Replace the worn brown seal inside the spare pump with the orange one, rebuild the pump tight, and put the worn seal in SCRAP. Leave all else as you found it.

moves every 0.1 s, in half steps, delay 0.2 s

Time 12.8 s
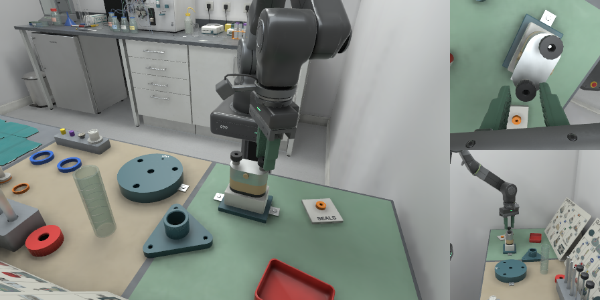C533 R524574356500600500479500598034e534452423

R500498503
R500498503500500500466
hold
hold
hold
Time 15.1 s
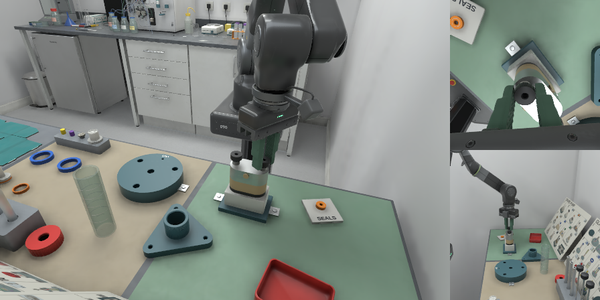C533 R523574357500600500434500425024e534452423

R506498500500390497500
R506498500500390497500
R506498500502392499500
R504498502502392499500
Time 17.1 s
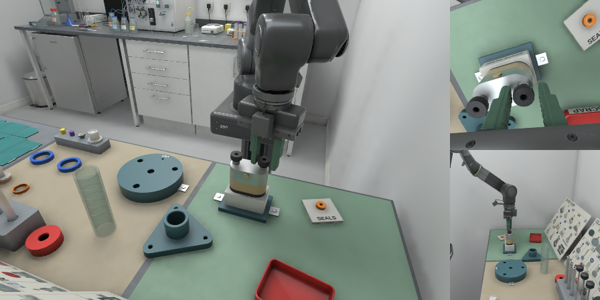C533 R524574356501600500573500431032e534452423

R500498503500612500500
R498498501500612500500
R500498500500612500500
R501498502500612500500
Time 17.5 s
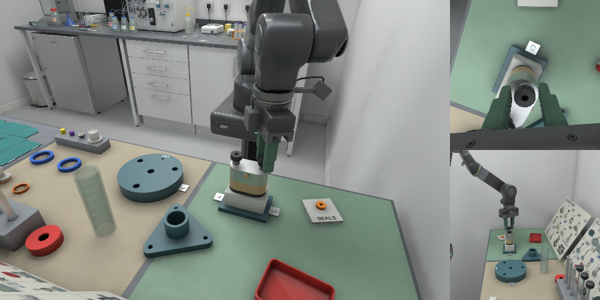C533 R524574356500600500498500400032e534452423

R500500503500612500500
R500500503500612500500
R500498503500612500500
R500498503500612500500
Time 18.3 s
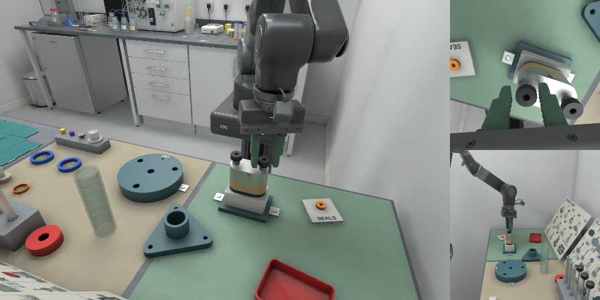C533 R524574356500600500401500513032e534452423

R500500503500612500500
R498498501500612500500
R500498503500612500500
R500498503500612500500
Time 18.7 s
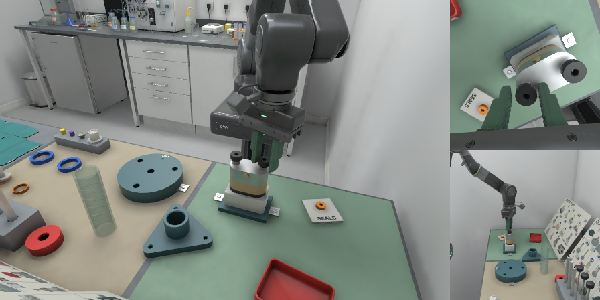C533 R524574356500600500443500582032e534452423

R500498503498614501500
R500498503498614501500
R500498503498612501500
R498500501500612500500
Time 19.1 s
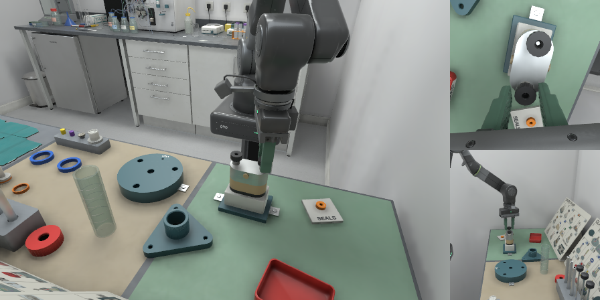C533 R524574356499600500524500597032e534452423

R500500500499612498500
R500498503498604501500
R500498503498566501500
hold
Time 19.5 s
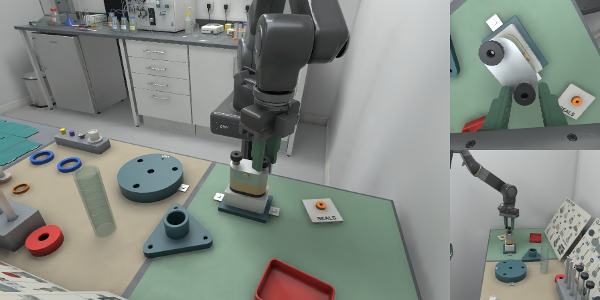C533 R524574356500600500588500548032e534452423

hold
R500498503500500500468
hold
hold
hold
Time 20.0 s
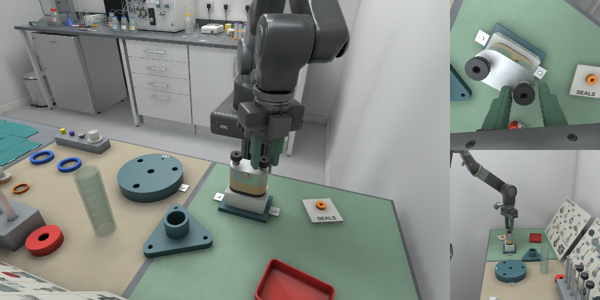C533 R524574356500600500595500530032e534452423

hold
hold
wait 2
R503498503502452499500
R503498503502406499500
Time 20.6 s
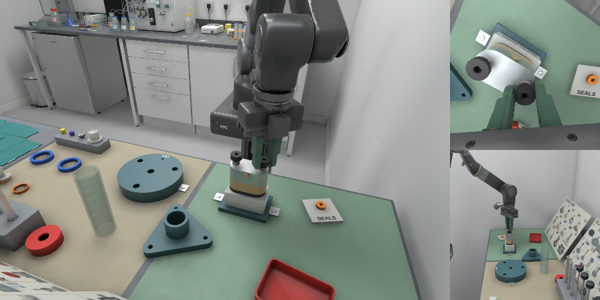C533 R524574356500600500595500530024e534452423

R501498502502390499500
R500498503502388499500
R500498503502386499500
R501498502502388499500
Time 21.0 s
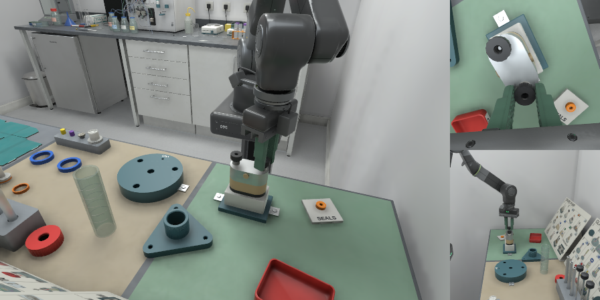C533 R524574356499600500549500587024e534452423

R501498502502388499500
R501498502502388499500
R500498500502388499500
R500498500502388499500
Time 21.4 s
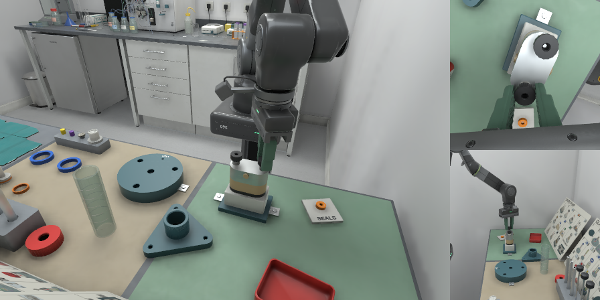C533 R524574356499600499468500595024e534452423

R500498500500388500500
R500498500500388500500
R502498499500388500500
R502498499500386500500
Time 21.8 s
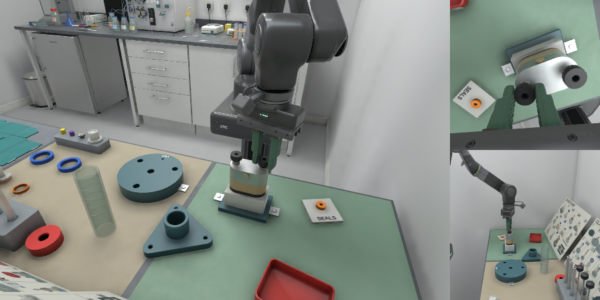C533 R524574357500600500408500540024e534452423

R502498499500386500500
R502498499500388500500
R502498499500388500500
R503498500500388500500
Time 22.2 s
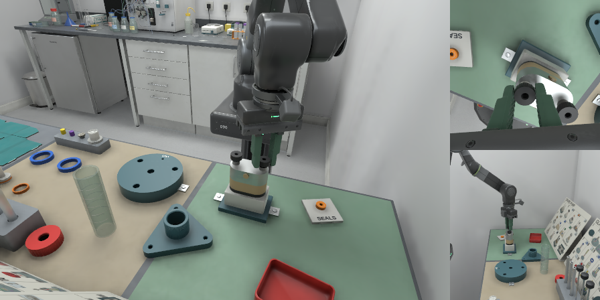C533 R523574357500600500409500458024e534452423

R503498500500388500500
R504498499500388500500
R503498500500388500500
R503498500500388500500
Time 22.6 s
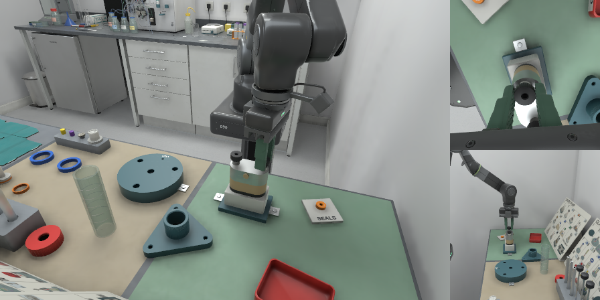C533 R523574356500600500471500404024e534452423

R504498502502388499500
R504498502502388499500
R504498502502388499500
R504498502502388499500
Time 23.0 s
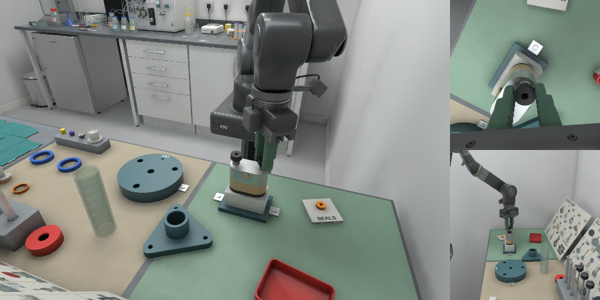C533 R523574356500600500551500414024e534452423

R504498502500388500500
R503498503500396500510
R503498503500434500508
R503500503500476500500
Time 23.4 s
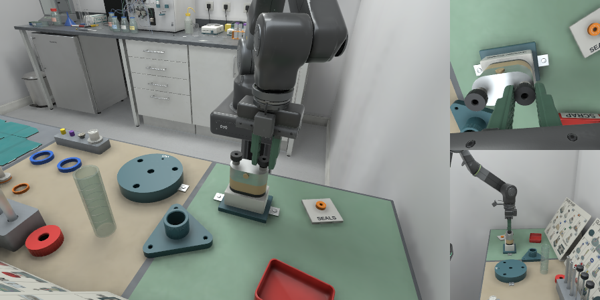C533 R523574356500600500598500478024e534452423

hold
hold
R500498503500500500500
R500498503500508500500
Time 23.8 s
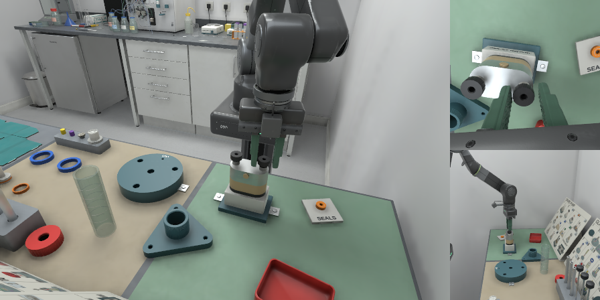C533 R524574356500600500599500489032e534452423

R500498503500546500500
R498498501500588500500
R498498501500608500500
R500500503500612500500
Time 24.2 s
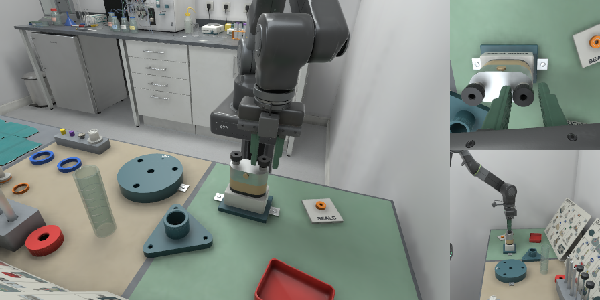C533 R524574356500600500590500457032e534452423

R500500503500612500500
R500498503500612500500
R500498500498612501500
R500498503498612501500
